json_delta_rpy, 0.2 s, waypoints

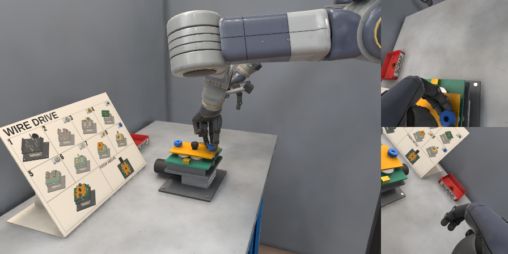R 443 -271 193, 0 0 -100, 94 34 0, 70, tips 15 5 124, 24 89 125, 7 89 125, -10 40 66, -21 39 60. L 420 -3 140, -14 19 -97, -60 77 23, 20, tips 16 -29 125, 23 -63 126, 6 -64 125, -10 -41 57, -22 -41 51. Base. Camera 190 797 486, 34 -88 -33, -93 -35 0

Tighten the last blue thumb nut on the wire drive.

{"right": {"position": {"x": -0.4, "y": -0.4, "z": -0.7}, "rotation": {"roll": 0.3, "pitch": 0.0, "yaw": -0.6}, "thumb": {"thumb_x": 0.1, "thumb_y": 0.1, "thumb_z": 0.0}, "index": {"index_x": 0.0, "index_y": 0.2, "index_z": 0.0}, "middle": {"middle_x": 0.0, "middle_y": 0.2, "middle_z": 0.0}, "little": {"little_x": 0.4, "little_y": 0.0, "little_z": 0.2}}, "left": {"position": {"x": 1.3, "y": 0.0, "z": -0.2}, "rotation": {"roll": -0.4, "pitch": 0.2, "yaw": -21.5}, "grip": 0.05, "thumb": {"thumb_x": 0.0, "thumb_y": -24.0, "thumb_z": -8.0}, "index": {"index_x": -1.6, "index_y": 10.7, "index_z": -3.2}, "middle": {"middle_x": -0.2, "middle_y": 9.8, "middle_z": -3.8}, "ring": {"ring_x": 0.0, "ring_y": -2.0, "ring_z": -1.0}, "little": {"little_x": 0.0, "little_y": -1.0, "little_z": -1.0}}, "base": {"forward": 0.7, "left": 0.1, "turn_left": 0.0}}
